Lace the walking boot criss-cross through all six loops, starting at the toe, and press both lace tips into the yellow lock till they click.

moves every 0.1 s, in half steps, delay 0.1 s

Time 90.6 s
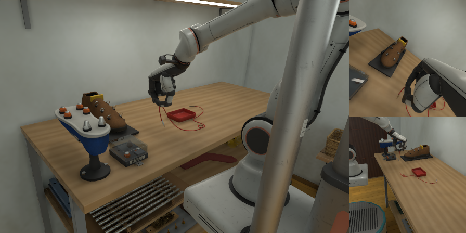C522 R488583471501600501435500576000t524557655i527574657m509564591r486560582l469558574e581482382

R480540508
R502538514501502501500
R520538519
R530536524
R533538524
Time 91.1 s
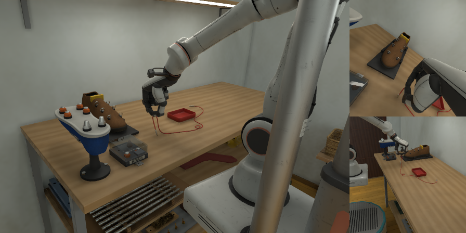C522 R486594474501600500438501578000t524557655i527574657m509564591r486560582l469558574e575481387

R531538523
R531536523
R530532524
R530528524
R530526524499500501500
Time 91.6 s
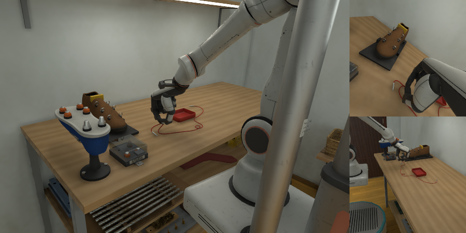C522 R494604480501600500438501578000t524557655i527574657m509564591r486560582l469558574e570480391

R530526524
R531524523
R530522521503500500500
R526520520
R525520518
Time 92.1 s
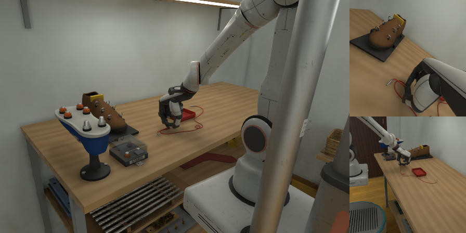C522 R502610486500600499438501578000t524557655i527574657m509564591r486560582l469558574e567480395

R522514515
R518510514501500499500
R512508511
R508506506
hold
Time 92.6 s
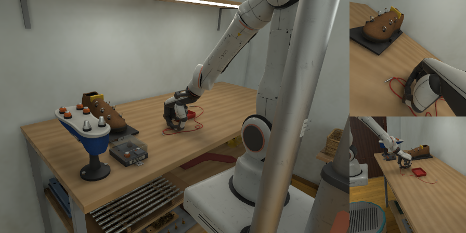C522 R506614490501600500438500578000t524557655i527574657m509564591r486560582l469558574e565480398

R503500500
hold
hold
hold
hold
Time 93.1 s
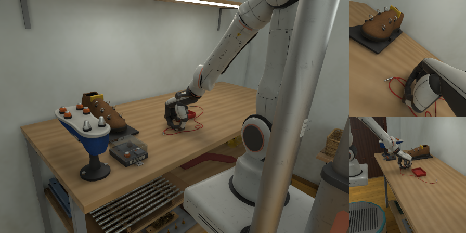C522 R507614490501600500438500578000t524557655i527574657m509564591r486560582l469558574e565480398

hold
Rt501501498i500500499m500500503r500499502l501499502
Rt500496499i499507500m500496507r500498506l500499502
Rt500492499i498510500m500499507r500497510l501498508
Ri499509500m500497507r500498508l500500505
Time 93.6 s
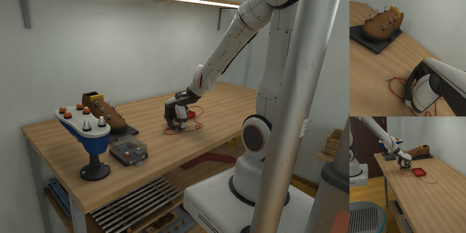C522 R507614490501600500438500578000t524555654i526578656m509561597r486559586l469557577e565480398

Ri499506500m500499505r500499506l500500504
Rm500500503l500500502
Ri500501500m499501503l501499503
Ri500499500
Rm500501502
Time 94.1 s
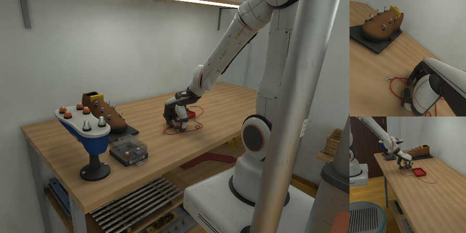C522 R507614490501600500438500578003t524549654i525586656m509560603r486557594l470556584e565480398

Rm500501502
hold
Rm500501501
hold
hold
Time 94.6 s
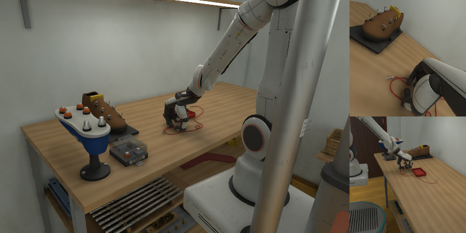C522 R507614490501600500438500578003t524549654i525585656m509561605r486557594l470556584e565480398

hold
R501492499t500499500i500501500
R500482497
R496472493501500501500
R491466487503500503500
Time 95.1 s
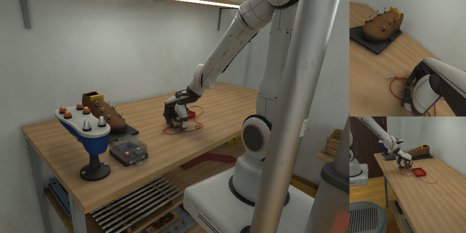C522 R506612490501600500438500578004t524548654i525586656m509562606r486557594l470556584e567480395

R483466475
R475468466500500503500
R467472460499500501500
R464474457496500498500
R464480457
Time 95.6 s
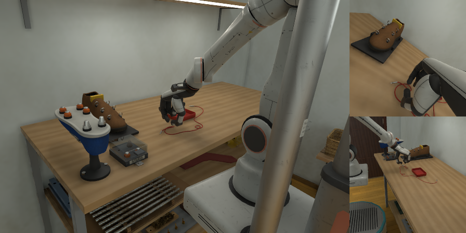C522 R500603481499600501438498578005t524548654i525586656m509562606r486557594l470556584e573480386

R469488463499500499500
R476506473499500499500
R484520482
R493526493
R500520497500500500500
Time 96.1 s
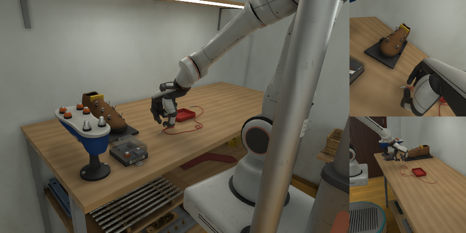C522 R493604474501600500438500578005t524548654i525586656m509562606r486557594l470556584e573480387

R501512499
hold
hold
hold
hold
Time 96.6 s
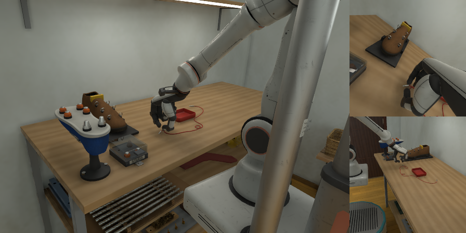C522 R493606474501600500438500578005t524548654i525586656m509562606r486557594l470556584e573480388

hold
hold
hold
hold
hold
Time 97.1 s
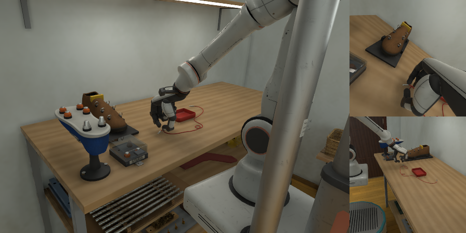C522 R493606474501600501438500578005t524548654i525586656m509562606r486557594l470556584e573480388

hold
hold
hold
hold
hold
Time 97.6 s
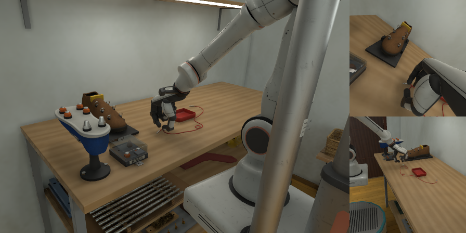C522 R493606474501600501438500578005t524548654i525586656m509562606r486557594l470556584e573480388

hold
hold
hold
hold
hold
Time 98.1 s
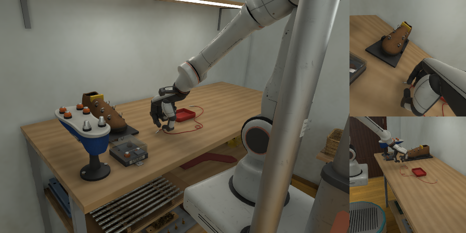C522 R493606474501600501438500578005t524548654i525586656m509562606r486557594l470556584e573480388

hold
hold
hold
hold
hold
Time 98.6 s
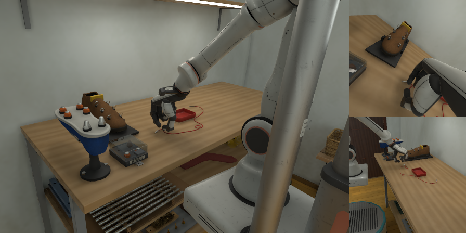C522 R493606474501600501438500578005t524548654i525586656m509562606r486557594l470556584e573480388

hold
hold
hold
hold
hold
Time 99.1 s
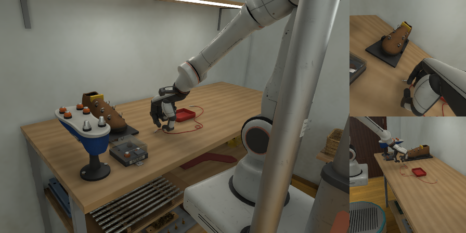C522 R493606474501600501438500578005t524548654i525586656m509562606r486557594l470556584e573480388

hold
hold
hold
hold
hold
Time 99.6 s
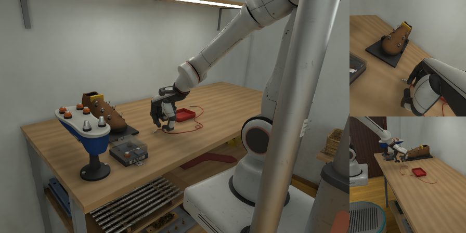C522 R493606474501600501438500578005t524548654i525586656m509562606r486557594l470556584e573480388

hold
hold
hold
hold
hold
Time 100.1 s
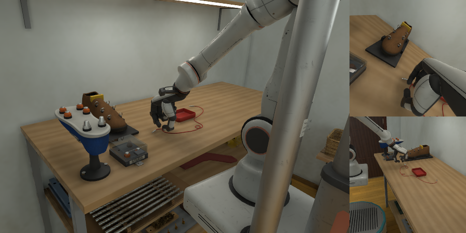C522 R493606474501600501438500578005t524548654i525586656m509562606r486557594l470556584e573480388

hold
hold
hold
hold
hold
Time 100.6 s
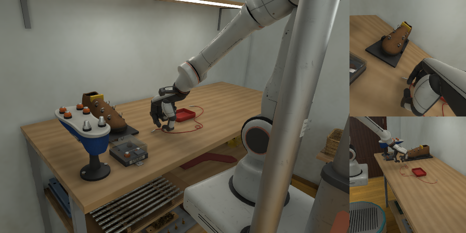C522 R493606474501600501438500578005t524548654i525586656m509562606r486557594l470556584e573480388

hold
hold
hold
hold
hold
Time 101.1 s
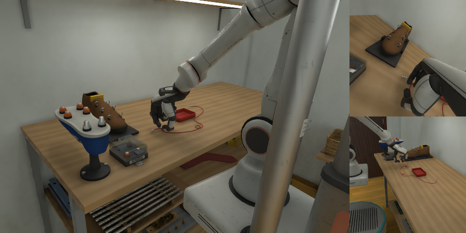C522 R493606474501600501438500578005t524548654i525586656m509562606r486557594l470556584e573480388

hold
hold
hold
hold
hold
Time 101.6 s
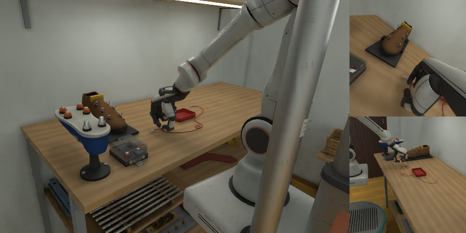C522 R493606474501600501438500578005t524548654i525586656m509562606r486557594l470556584e573480388

hold
hold
hold
hold
hold
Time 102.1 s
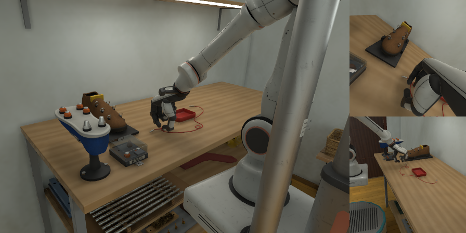C522 R493606474501600501438500578005t524548654i525586656m509562606r486557594l470556584e573480388

hold
hold
hold
hold
hold
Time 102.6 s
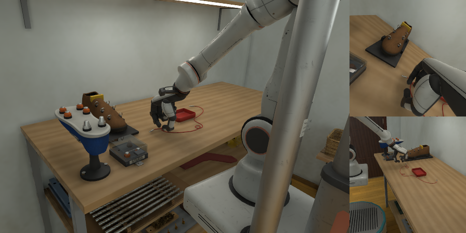C522 R493606474501600501438500578005t524548654i525586656m509562606r486557594l470556584e573480388

hold
hold
hold
hold
hold
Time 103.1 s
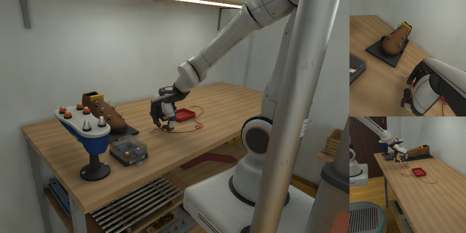C522 R493606474501600501438500578005t524548654i525586656m509562606r486557594l470556584e573480388

hold
hold
hold
hold
hold
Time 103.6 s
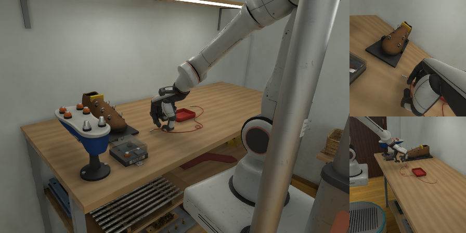C522 R493606474501600501438500578005t524548654i525586656m509562606r486557594l470556584e573480388

hold
hold
hold
hold
hold
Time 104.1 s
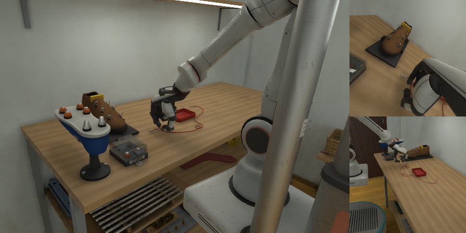C522 R493606474501600501438500578005t524548654i525586656m509562606r486557594l470556584e573480388

hold
hold
hold
hold
hold
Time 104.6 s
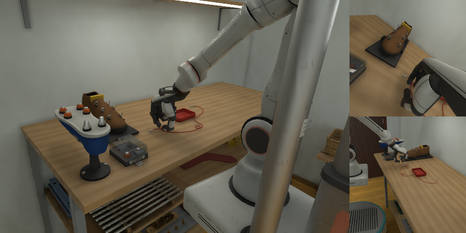C522 R493606474501600501438500578005t524548654i525586656m509562606r486557594l470556584e573480388

hold
hold
hold
R495500507500498500500t500498500i499501500
R489500515500496500500t500493500i499506500
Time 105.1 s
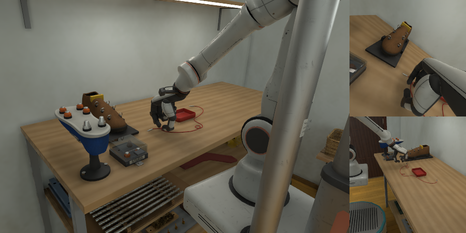C522 R493606474501600501437500578005t524548654i525586656m509562606r486557594l470556584e572480389

R485500525499492499500i499506500
R479502533499488499500
R474502537500488500500
R474502534500488503500
R480500526501490504500
